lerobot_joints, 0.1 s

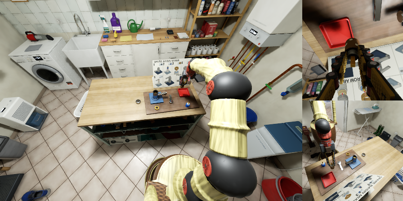R joints -3 16 38 66 1 40 -3, 773 38 1065, 34 3 -94, -8 100 0, 22. Torso joints 255. Camera 51 205 1737, 57 11 -81, 18 -98 0
{"j1.pos": -2.6, "j2.pos": 15.7, "j3.pos": 37.9, "j4.pos": 66.4, "j5.pos": 1.3, "j6.pos": 40.1, "j7.pos": -2.5, "grip.pos": 17, "t1.pos": 255.0}

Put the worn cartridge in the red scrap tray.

{"j1.pos": 0.0, "j2.pos": 18.7, "j3.pos": 38.3, "j4.pos": 64.9, "j5.pos": 0.4, "j6.pos": 37.9, "j7.pos": -1.4, "grip.pos": 1, "t1.pos": 255.0}
